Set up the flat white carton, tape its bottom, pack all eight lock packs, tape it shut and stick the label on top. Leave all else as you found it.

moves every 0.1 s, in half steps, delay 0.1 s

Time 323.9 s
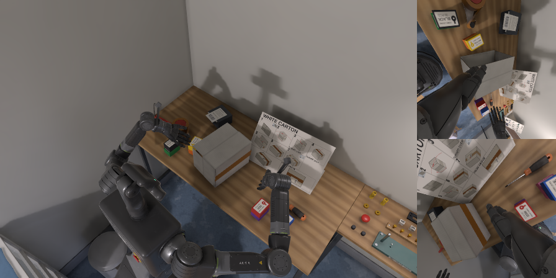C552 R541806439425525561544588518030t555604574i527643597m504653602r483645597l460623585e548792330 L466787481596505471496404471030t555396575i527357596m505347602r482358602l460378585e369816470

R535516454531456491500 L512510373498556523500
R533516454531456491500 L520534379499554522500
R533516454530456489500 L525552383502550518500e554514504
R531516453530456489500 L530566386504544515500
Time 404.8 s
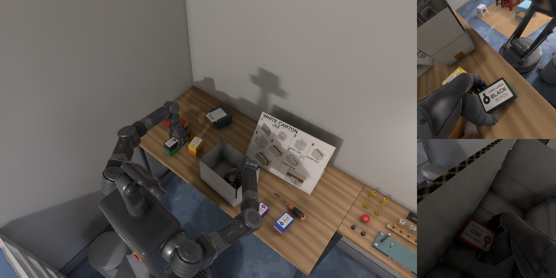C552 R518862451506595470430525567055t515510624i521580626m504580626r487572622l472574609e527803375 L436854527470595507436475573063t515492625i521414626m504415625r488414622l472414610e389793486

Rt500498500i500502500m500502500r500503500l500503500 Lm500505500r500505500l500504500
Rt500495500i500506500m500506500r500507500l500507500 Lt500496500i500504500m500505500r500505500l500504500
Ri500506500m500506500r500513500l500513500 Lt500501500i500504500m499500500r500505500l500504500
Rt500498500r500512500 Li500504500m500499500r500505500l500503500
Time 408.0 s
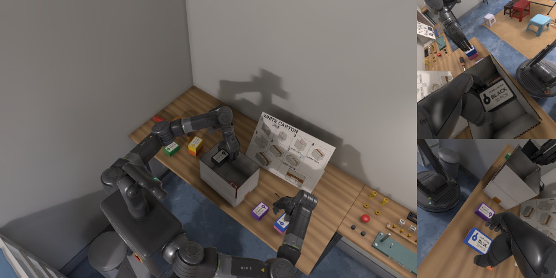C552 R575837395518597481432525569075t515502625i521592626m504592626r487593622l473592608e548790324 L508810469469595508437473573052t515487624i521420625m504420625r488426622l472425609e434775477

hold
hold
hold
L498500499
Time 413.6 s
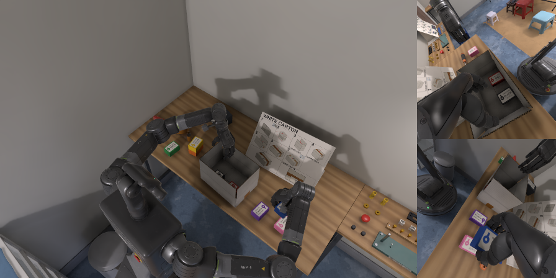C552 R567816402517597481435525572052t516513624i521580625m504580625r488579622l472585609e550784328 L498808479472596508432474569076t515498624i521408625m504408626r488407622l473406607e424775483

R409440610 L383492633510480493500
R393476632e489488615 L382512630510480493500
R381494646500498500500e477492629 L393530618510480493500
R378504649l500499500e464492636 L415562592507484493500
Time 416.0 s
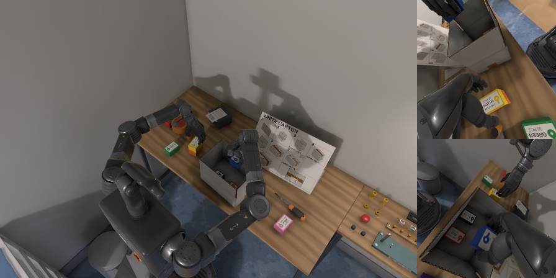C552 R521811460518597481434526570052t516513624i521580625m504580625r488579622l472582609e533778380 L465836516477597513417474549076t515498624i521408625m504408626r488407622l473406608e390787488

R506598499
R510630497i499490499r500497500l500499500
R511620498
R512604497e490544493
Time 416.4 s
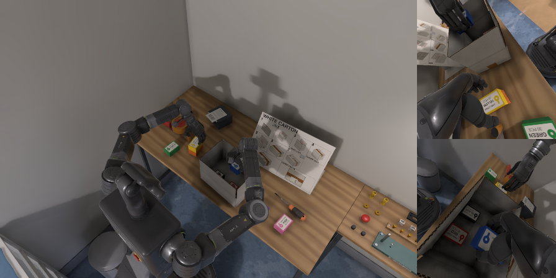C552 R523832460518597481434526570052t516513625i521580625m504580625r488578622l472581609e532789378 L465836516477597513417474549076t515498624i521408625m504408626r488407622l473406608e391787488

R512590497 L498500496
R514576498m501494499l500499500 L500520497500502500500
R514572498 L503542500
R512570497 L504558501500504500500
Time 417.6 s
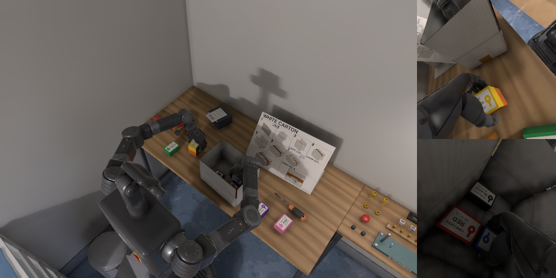C552 R527862460518597481434526570052t516513624i521580625m504580626r487578621l473577609e526801378 L466854517478597513418474551070t515495624i521411625m504410625r488410622l472408608e393794486

hold
hold
R500498500 L498498499
hold
hold
R498498499
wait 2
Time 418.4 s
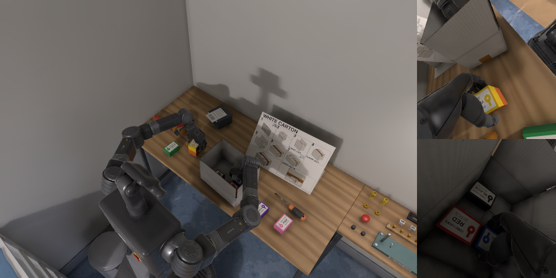C552 R527862460518597481434526570052t516513624i521579625m504579626r487578621l473577609e526801378 L466854517478597513418474551070t515495625i521411625m504410625r488410622l472408608e393794486

Rt499509499i500495499m500497499r500499500 Lt500496500i500505500m500505500r500504500l500505501
Rt500501500i500501500m500500501r500500501
Rt500499500m500501500r500501500l500501500 Lt500496500i500505500m500505500r500504500l500505500
Rt500499500i500502500m500502500r500502500l500502500 Lt500496500i500505500m500505500r500505500l500505500
Rt500499500i500502500m500502500r500503499l500503500 Lt500496500i500505500m500505500r500505500l500505500
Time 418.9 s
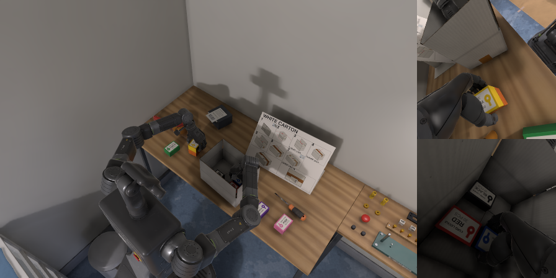C552 R527862460518597481434526570055t516511624i521581625m504580626r487579622l473577609e526801378 L466854517478597513418474551062t515492625i521415625m504415625r488414622l473414609e393794486

Rt500498500i500503500m500503500r500503500l500504500 Lt500496500i500505500m500505500r500505500l500505500
Rt500494500i500505500m500506500r500507500l500511500 Lt500501500i500501500m500502500r500505500l500505500
Rt499496500l500507500 Lt500494500i500502500r500505500l500503500
Ri500503500 Lt501487499i500505499m500502499
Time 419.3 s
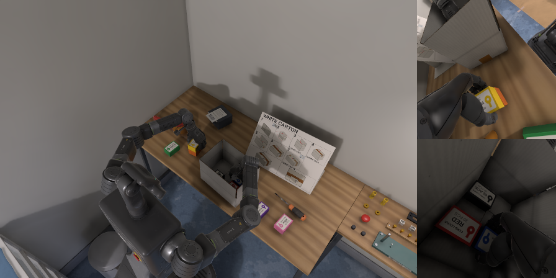C552 R527862460518597481434526570064t516507624i521585625m504586626r487585621l472587610e526801378 L466854517478597513418474551057t515491625i521419626m504419626r488420622l473421609e393794486

Rr500502500l500502500 Lt501481498i500509499m500504499r500502499
R498472496t500501500l500501500
R492426497l500501500 Lt500482498i500511499m500506499r500503499l500502500
R487382498t500496500i500505500m500505499r500505500l500505498e528450495 Lm500507499r500503500
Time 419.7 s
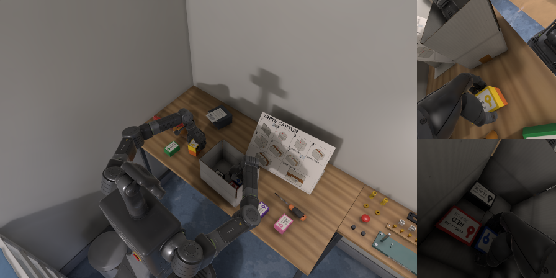C552 R526860460518597481434526570067t515506624i521587625m504587626r487588621l473588609e528800378 L466854517478597513418474551053t516487624i521420625m504419625r487420621l473422609e393794486

R481364499t500495500l500505498 Ll500502500
R480356498m500504500 Lm500506499
R480352498l501500500
R488354489l500499501
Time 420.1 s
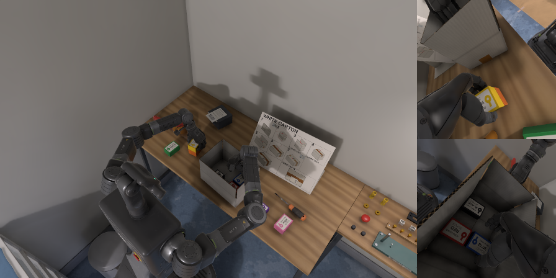C552 R523834460518597482434526570076t515502624i521592625m504592625r487592621l473593607e532788378 L466854517478597513418474551052t516487624i521421625m504420625r487421622l472424609e393794486

R501364478500500503500
R521392456l499501500e529450474 L501466496
R543424433504500505500 L506414492500502500500
R563456405504500505500 L512362487501504498500e498444516
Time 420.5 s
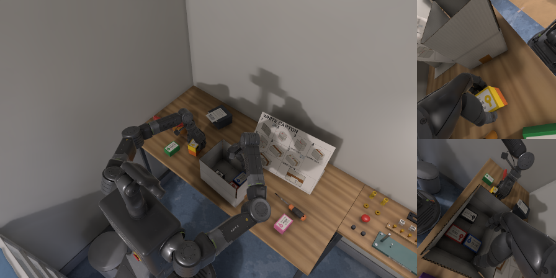C552 R524810455517597482433525570076t515501624i521592625m504593625r487593621l472593608e538779373 L466851517478597513418474551052t516487624i521421625m504420625r487421622l472424609e392792487

R577480385505498506500 L518340478500506500500t499482497
R583500380505498506500 L529340467502508501500
R578520388505498506500 L541358453500510500500
R566544407505500506500 L559388434500514500500
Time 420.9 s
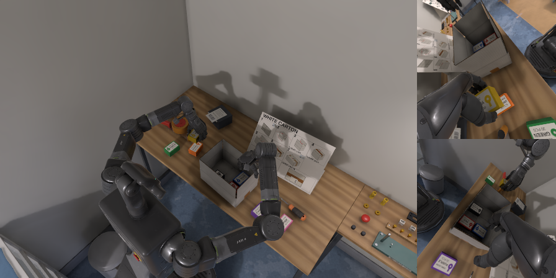C552 R537807437514598486432520571076t515501624i521592625m504593625r487593621l472594608e545781358 L469825514479597514420474554052t515487624i521421625m504420625r487421622l472424609e394783489

R552572431504500505500 L580426412499516502500
R538598451 L604460390499516502500e591482486
R527620465500498503500 L618488376500516500500e604490478
R523630472502498501500 L626504369500518500500e612496467
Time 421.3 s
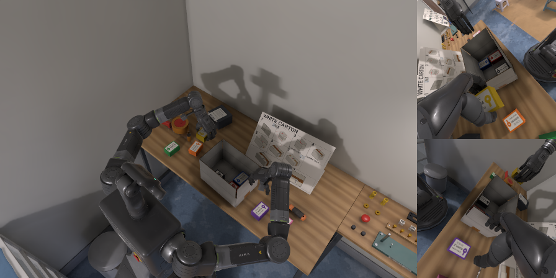C552 R548822422511599489431515571076t515501624i521592625m504593625r487593621l472594608e547792340 L487809495480597516426474562052t515487624i521421625m504420625r487421622l472424609e412776487

R520636475502500501500e488550469 L627508364500518500500e621500454
R517606480 L601506390500514500500e599500455
R507558487 L554502438501508498500e554498472
L513498482
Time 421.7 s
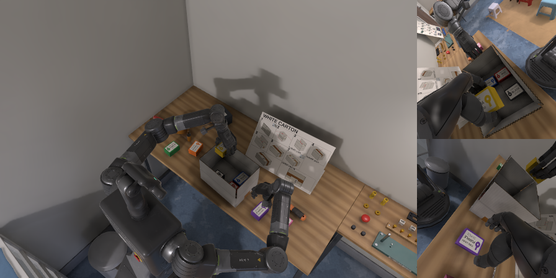C552 R552844418509599489431514571076t515501624i521592625m504593625r487593621l472594608e545799335 L508810474481596519433473570052t515487624i521421625m504420625r487421622l472424609e428776481

hold
hold
hold
R500498500
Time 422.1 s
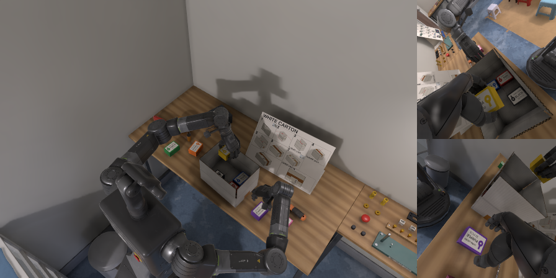C552 R552846418510599490431514571076t515501624i521592625m504593625r487593621l472594608e545799335 L509810472482596519434474570052t515487624i521421625m504420625r487421622l472424609e430776480

L498500499
L497500500
Lt498483498
hold
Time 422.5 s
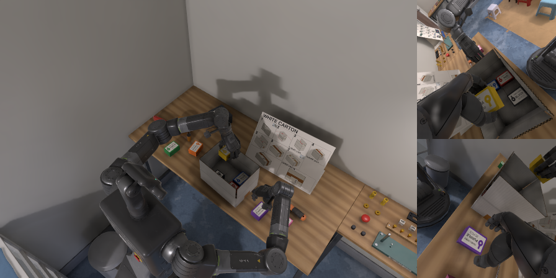C552 R552846418510599490431514571076t515501624i521592625m504593625r487593621l472594608e545799335 L510811472482596519434474570052t515487624i521421625m504420625r487421622l472424609e430776480

hold
hold
L499548502
L501598506
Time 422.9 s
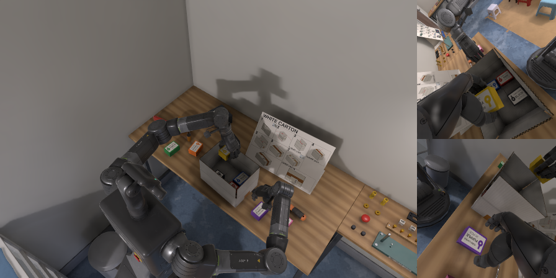C552 R552846418510599490431514571076t515501624i521592625m504593625r487593621l472594608e545799335 L510811472482596519434474570052t514487624i521421625m504420625r487421622l472424609e430777480

L499632509
L500620510
L499606512t500482498
R497500498 L501588513
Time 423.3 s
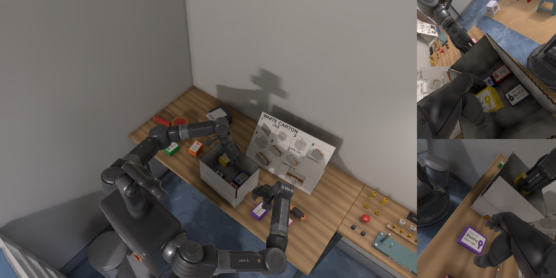C552 R552846418510599490431514571076t515501624i521592625m504593625r487593621l472594608e545799335 L510832474481596519434474570052t514487624i521421625m504420625r487421622l472424609e429787478

R498520496500502500500 L500578514e503528490
R500542497500504500500 L498572513
R500560497 L496570512
R498562499t500503500i500497500m500497500r500497500l501498501 L499566509
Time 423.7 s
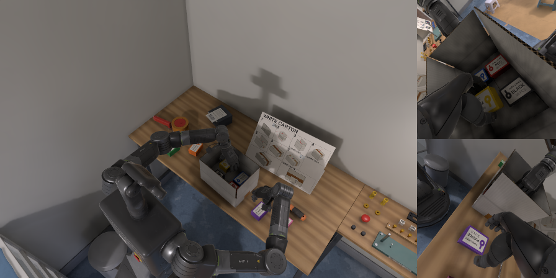C552 R552852418509599489432514572076t515501624i521592625m504593625r487593621l472594608e544802335 L510850477482596519434474570052t514487624i521421625m504420625r487421622l472424609e430795475

R496560499t500505501m500499500 L498560506
R497556500t500511501i500495501m500498500 L498550503
R498534499t500501500i500499500m500498500 L497528500
R498514499i500501500
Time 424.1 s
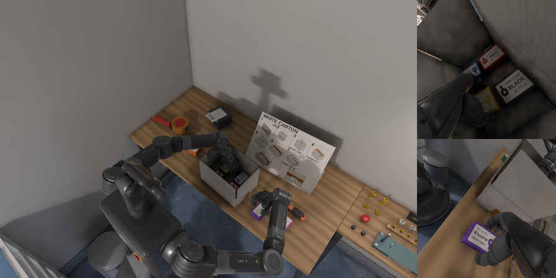C552 R552863418509599489432514572066t515508625i521588626m504591626r487590621l473592608e542806335 L510862478482596519434474570052t514487624i521421625m504420625r487421622l472424609e431799473

Rm500499500 Lt501482498r501503499l499501500
Ri500501500
hold
hold
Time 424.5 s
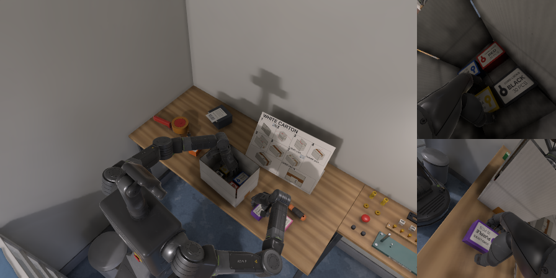C552 R552864418509599489432514572070t515505624i521589626m504589626r487590621l473592608e542806335 L510862478482596519434474570052t515488624i521421625m504420625r488421621l472424609e431799473

L496498499
R496496502 L494498501
hold
hold
hold
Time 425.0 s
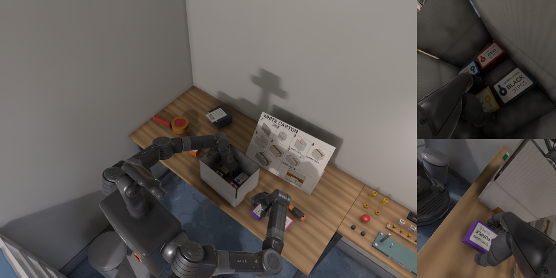C552 R552864418509599489432514572070t515505624i521589626m504589626r487590621l473592608e542806336 L510862478482597519434474570052t515488624i521421625m504420625r488421621l472424609e430799473

Rt500503500i500498500m500497500r500497500l500496501 Lt500486498i500507499m501504499r500502500l501501500
Rt500505500i500496500m500495500r500495500l500494501 Lt500495500i500502500m500501500r500501500l501500500
Rt500505500i500496500m500495500r500495500l500494500 Lt500501500i500499500m500499500r500499500l500499500
Rt500505500i500496500m500495500r500495500l500496500 Lt500501500i500499500m500499500r500499500l499498500
Rt500504500i500496500m500495500r500495500l500496500 Lt500501500i500498500m500498500r500498500l499498500
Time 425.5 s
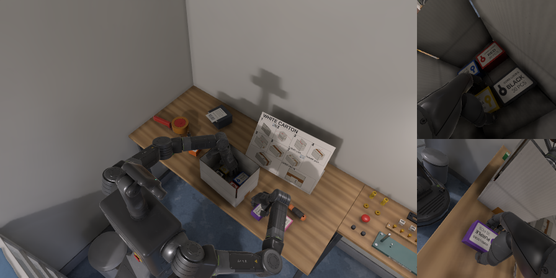C552 R552864418509599490432514572061t515509624i521585626m504584626r487585621l473585609e542806336 L510862478482596519434474570055t515489624i521419625m504419625r488420621l472423609e430799473

Rt500504500i500495500m500495500r500495500l500495500 Lt500502500i500498500m500498500r500497500l500497500
Rt500504500i500495500m500495500r500495500l500495500 Lt500505500i500494500m500495500r500493500l500493500
Rt500499500i500495500m500499500r500495500l500496500 Lm500495500l501491500
Ri500495500r500495500l500495500 Lt500502500
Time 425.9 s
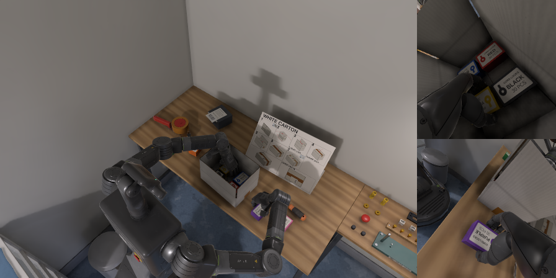C552 R552864418509599490432514572054t515512624i521580626m504580626r487579622l473579609e542806336 L510862478482596519434474570063t515493624i521415625m504415625r488415621l472417609e430799473

Rt500507499i500498499m500498499r501500500l500498500
Rt500516499i500497499m500496499r500499500
Rt501521497i500494499m500495499 Ll500499500
Rt500518498i500492499 L498490499
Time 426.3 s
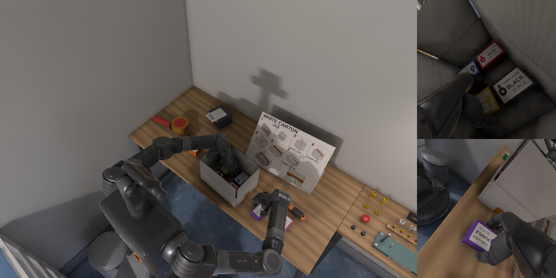C552 R552864418509599490432514572051t516513624i521579625m504579625r487578622l473576609e542806336 L510862478482596519434474570066t515494624i521413625m504413625r488413621l473412609e430799473

Rt500518497i500490499m500493499l500499500 L496450495l500499500
Rr501497499 L497404490t500502500i500497500m500497500r500497500l500498499
L499370484t500505500i500495500m500495500r500494500l500495498e491444526
L498362479e498436523
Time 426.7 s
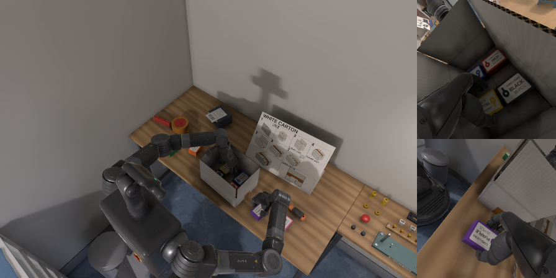C552 R552864418509599490432514572050t516514624i521579625m504579625r488578621l473575609e542806335 L510848476482596519434474570071t515496624i521410625m504410625r488410621l473409608e429794476

L496352478l500499500
L493350483m500499500
L483358496l500500501
L466374510497500500500l500499499
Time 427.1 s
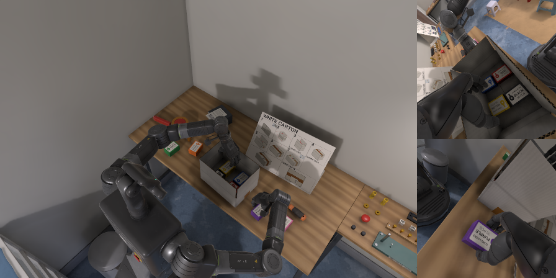C552 R552864418509599490432514572050t516514624i521579625m504579625r488578621l473575609e542806336 L510823473482597519434474570076t515499624i521408625m504408625r488407621l473408608e429784479

L434406534497500498500
R497488500 L403440556e414482537
R495444504 L375472575497498498500l499497499e389492541
R493392507 L359488586495498497500
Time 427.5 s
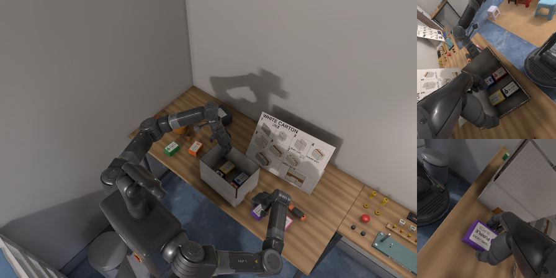C552 R552863418509599489432514572050t516514624i521579625m504579625r488578621l473575609e542806336 L496807480484597518433476570076t515499624i521408625m504408625r488407621l474410609e420777484

R489356509 L352496591
R485350511 L349498594495500497500
R481350516t499518498r500498500e519440521 L350498592494500498500
R478354521e517438532 L354502590494498498500
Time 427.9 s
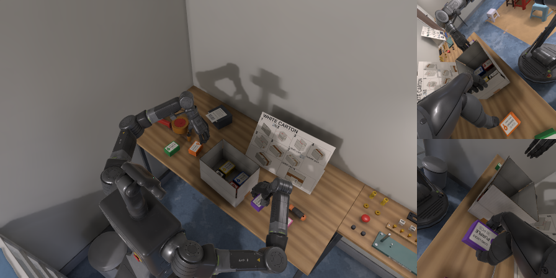C552 R550833421510599490432514572050t516514624i521579625m504579625r488578621l473575609e546795337 L465806500487598514432480571076t515499624i521408625m504408625r488407621l473407608e389778490

R470366528e511444540 L365512583497498498500
R460386538e504452552 L380528574497500498500
R443418555 L405554560497500498500
R426450572 L432584547
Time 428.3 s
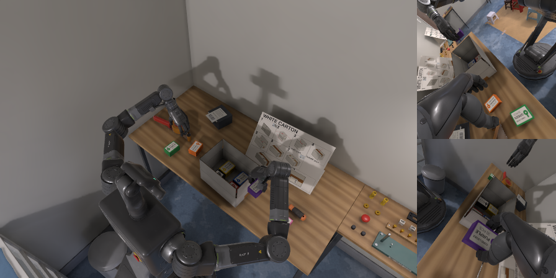C552 R542811428510599490432514572051t515514624i521579625m504579625r488578622l473575609e548786346 L441811515489599512431484571076t515499624i521408625m504408625r488407621l473407608e372779487

R407482588 L457612533498498499500
R400498598 L471626523e484532491
R395508602 L477632518498500499500e494536491
R401506594 L480624518e503534492
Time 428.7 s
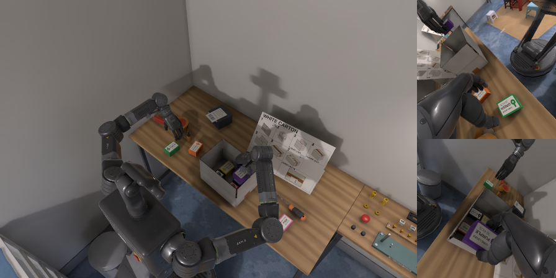C552 R524810447510599489432515572051t515514624i521579625m504579625r488578622l473575609e542785364 L434835521489599510431485571076t515499624i521408625m504408625r488407621l473407608e368785485

R433504560 L487582511
R471502523 L493534503
L501500496
hold
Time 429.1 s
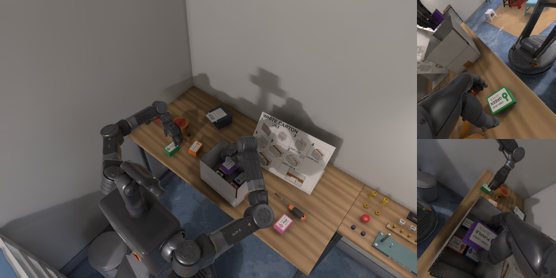C552 R515811455510599489432515572050t515514624i521579625m504579625r488578622l473575609e537784372 L432846523490599510431486571076t515499624i521408625m504408625r488407621l473407608e369788485

hold
R498498499502500501500
hold
L502496497
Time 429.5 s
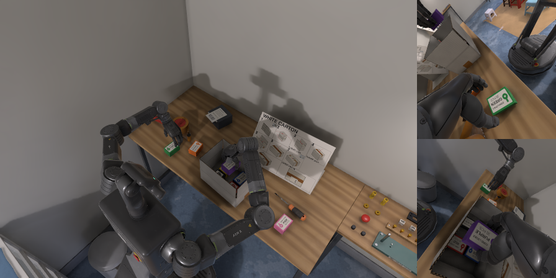C552 R515811455509599490432514572051t515514624i521579625m504579625r488578622l473575609e538784372 L432846523490599510431486571076t515499624i521408625m504408625r488407621l473407608e369788485

R501496496
hold
hold
hold
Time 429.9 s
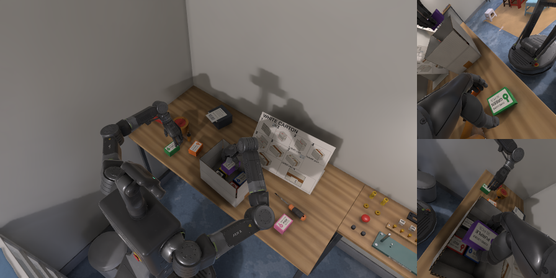C552 R515811455509599490432514572051t515514624i521579625m504579625r488578622l473575609e538784372 L433846522490599510431486571076t515499624i521408625m504408625r488407621l473407608e369788485

R499544494
R499590492
R499618484
R497608483501498498500e497552473 L500502497
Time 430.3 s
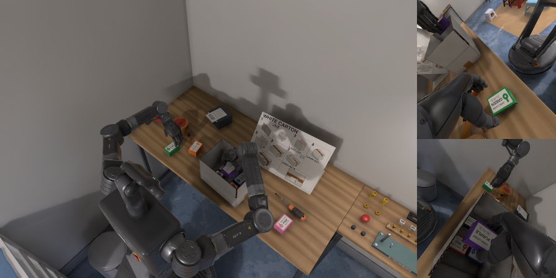C552 R515824454509599490432514572051t515514624i521579625m504579625r488578622l473575609e537792369 L433846522490599510431486571076t515499624i521408625m504408625r488407621l473407608e369788485

R498594479 L498520499
R497586476 L496542499500498500500
R498574479 L497558500
R500568483 L497562500t500497500i500503500m500503500r500503500l500502501
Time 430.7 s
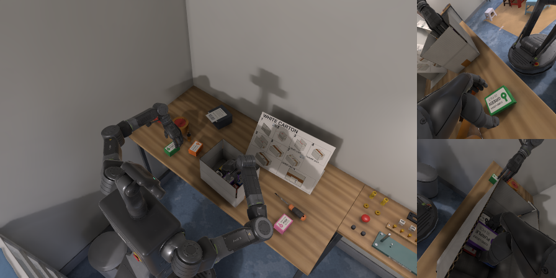C552 R515842450510599490432514572051t515514624i521579625m504579625r488578622l473575609e537800363 L432853523490599510430486570076t515499624i521408625m504408625r488407621l473407608e370791484

R501558488 L498560499t500495500i500502500m500501500
R500550493 L498556499t500498500i500502500m500502500
R500530497 L500534497t500495500i500503500m500502500
L500512497t500501500i500501500m500501500
